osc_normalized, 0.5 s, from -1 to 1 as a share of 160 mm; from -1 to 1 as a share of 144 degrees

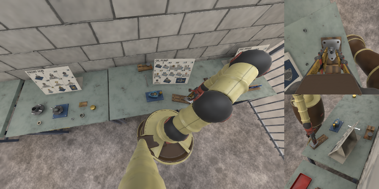R 315 -377 66, 0 0 -100, -95 31 0, 30. Base. Camera 32 179 1027, 37 -4 -93, -12 -99 0

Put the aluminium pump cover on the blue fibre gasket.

[-0.002, 0.002, -0.048, 0.000, 0.000, 0.000, 0.55, 0.000, 0.000, 0.000]
